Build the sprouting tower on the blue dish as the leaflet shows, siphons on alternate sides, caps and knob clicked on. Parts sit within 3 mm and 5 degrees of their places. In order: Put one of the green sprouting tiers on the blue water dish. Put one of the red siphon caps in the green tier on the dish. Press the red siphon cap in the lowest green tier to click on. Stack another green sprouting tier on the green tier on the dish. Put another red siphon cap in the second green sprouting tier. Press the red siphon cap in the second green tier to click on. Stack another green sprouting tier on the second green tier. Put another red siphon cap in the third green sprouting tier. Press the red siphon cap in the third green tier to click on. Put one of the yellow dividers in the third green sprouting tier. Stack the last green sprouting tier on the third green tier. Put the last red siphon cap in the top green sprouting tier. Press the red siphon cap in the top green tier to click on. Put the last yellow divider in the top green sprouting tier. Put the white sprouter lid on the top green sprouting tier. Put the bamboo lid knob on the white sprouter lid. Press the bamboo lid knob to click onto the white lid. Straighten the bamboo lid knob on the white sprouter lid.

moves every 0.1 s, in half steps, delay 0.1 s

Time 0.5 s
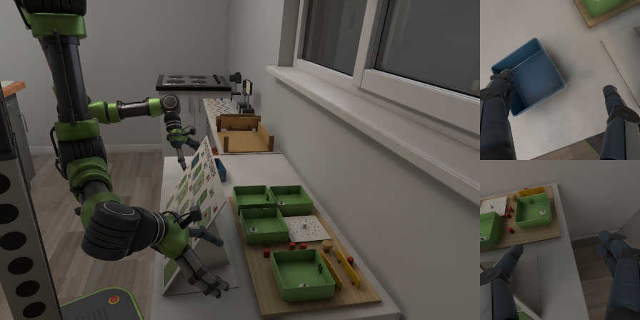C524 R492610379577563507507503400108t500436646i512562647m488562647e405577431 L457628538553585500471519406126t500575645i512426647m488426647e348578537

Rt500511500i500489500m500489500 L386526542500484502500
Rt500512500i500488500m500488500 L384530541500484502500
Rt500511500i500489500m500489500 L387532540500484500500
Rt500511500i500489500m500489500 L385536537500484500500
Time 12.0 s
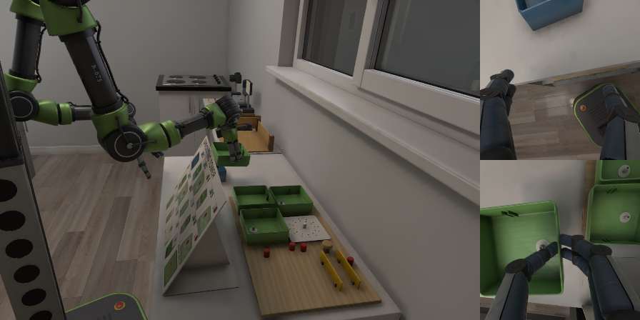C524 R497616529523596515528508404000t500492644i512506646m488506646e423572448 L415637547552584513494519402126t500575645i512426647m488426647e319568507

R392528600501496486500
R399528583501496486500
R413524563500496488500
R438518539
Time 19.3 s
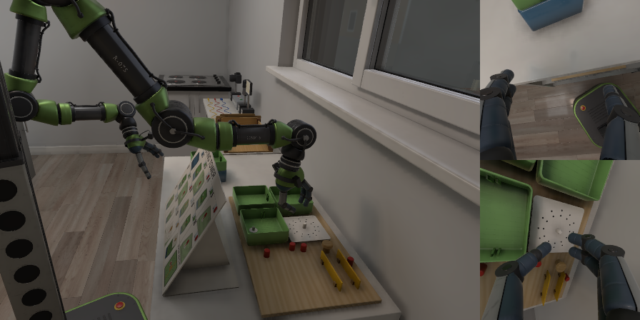C524 R549625460535592518577461550024t500479646i512520647m488520647e458558444 L415637547552584513494519402126t500575645i512426647m488426647e319568507

R480504411481462525500
R473504418484464532500
R466504422485464534500
R459502429489464537500
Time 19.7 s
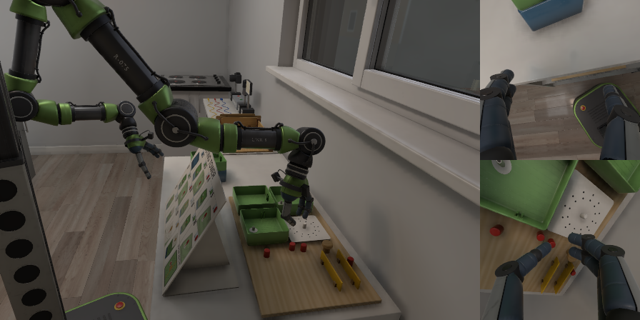C524 R546626446519597514569477569024t500479646i512520647m488520647e462556441 L416637547552584513494519402126t500575645i512426647m488426647e319568507

R451502434491464537500
R444502441495464536500
R439504446497464536500
R437504456500468535500
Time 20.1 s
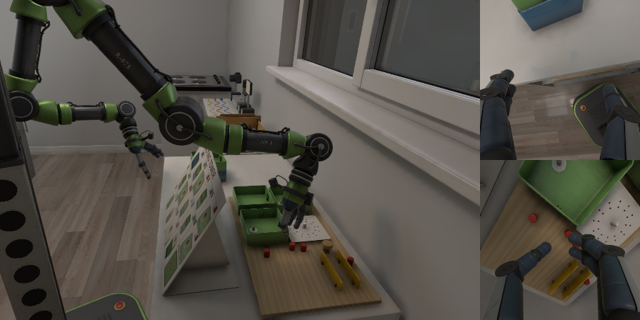C524 R538627435496599512556492582024t500479646i512520647m488520647e465554438 L416637547552584513494519402126t500575645i512426647m488426647e319568507

R444502465502472531500
R459500478502482521500
hold
hold
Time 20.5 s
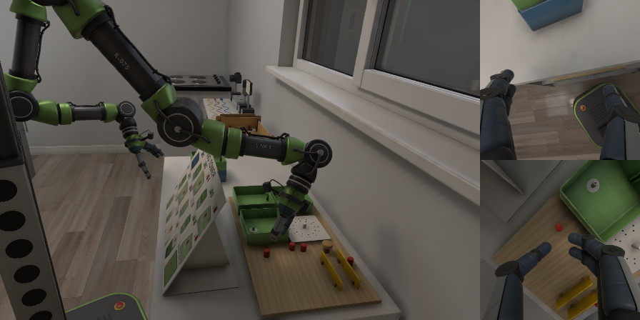C524 R530628429479597511545499590024t500479646i512520647m488520647e465554437 L416637547552584513494519402126t500575645i512426647m488426647e319568507

hold
R496498501
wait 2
R491522504
R484548507
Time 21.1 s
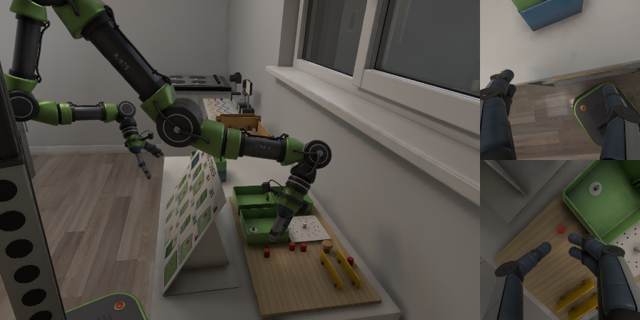C524 R529628429478597511544500590024t500479646i512520647m488520647e465554437 L416637547552584513494519402126t500575645i512426647m488426647e319568507

R478570510
R478578510498500500500t500505500i500495500m500496500
R480572508t500506500m500495500
R482560507i500494500m500495500
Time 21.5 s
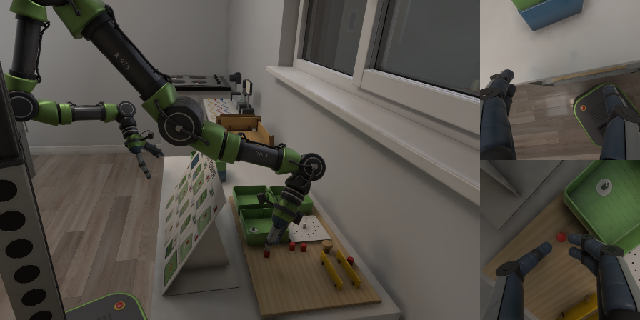C524 R527639431478597510544500590020t500481646i512518647m488519647e465554437 L416637547552584513494519402126t500575645i512426647m488426647e319568507

R487538504t500506500i500494500m500495500
Rt500506500i500494500m500495500
Rt500506500i500494500m500495500
Rt500503498i500497498m500498499
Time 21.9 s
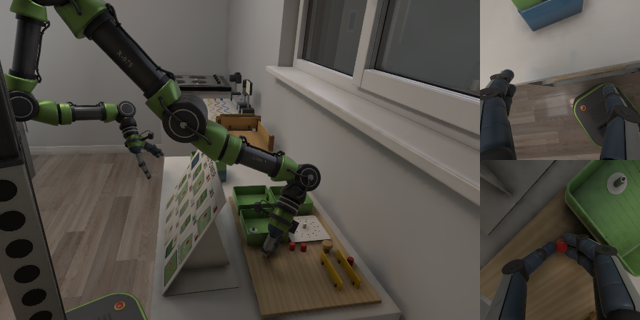C524 R525645431478597510544501590010t500486646i512513647m488514647e468552438 L416637547552584513494519402126t500575645i512426647m488426647e319568507

Rt500507496i500494497m500495498
Rt500512494i500491496m500491496
Rt500513494i500490496m500490496
hold
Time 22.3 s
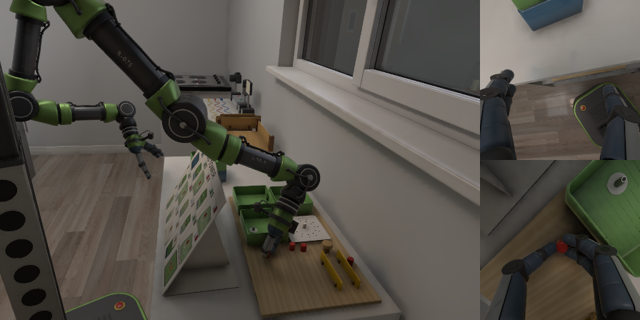C524 R525645431478597510544500590007t500488645i512512647m488513646e468552438 L416637547552584513494519402126t500575645i512426647m488426647e319568507

R498490500502496500500
R500472500504490503500
R501454504506480503500
R504444509507470503500
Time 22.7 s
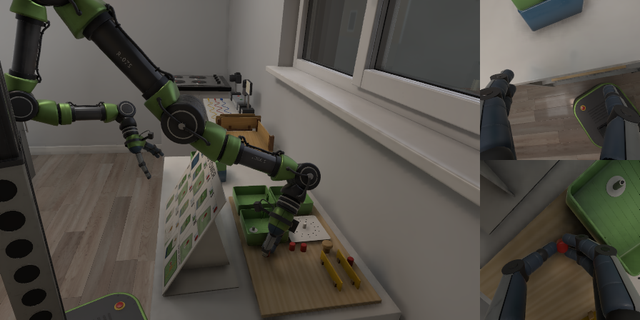C524 R525643431477597511541500591007t500488645i512512647m488513646e467553438 L416637547552584513494519402126t500575645i512426647m488426647e319568507

R505440517510460502500
R505438525510454500500
R507434536511450496500
R505432548512450492500
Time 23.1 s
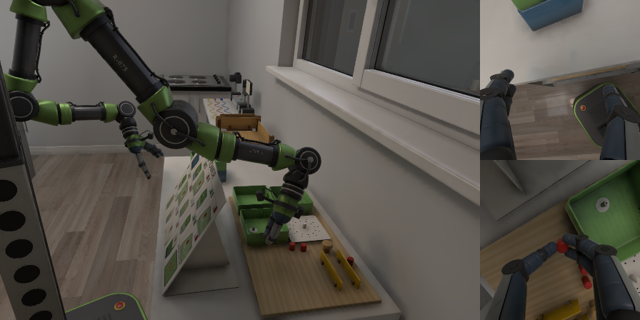C524 R526634434474596510521495598007t500488644i512512647m488513646e462556439 L416637547552584513494519402126t500575645i512426647m488426647e319568507

R503432558510450490500
R497432569510450490500
R491434578508452489500
R485436589508452489500
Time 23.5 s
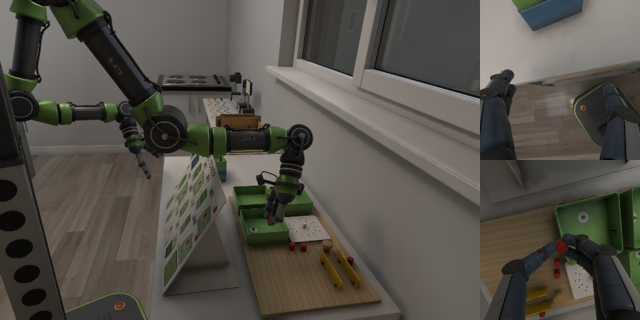C524 R527624443477597509493489599007t500488644i512512647m488513646e455561442 L416637547552584513494519402126t500575645i512426647m488426647e319568507

R479440600508452489500t500511496i500490496
R469444610508450489500
R461450621508450491500
R451456627507450493500
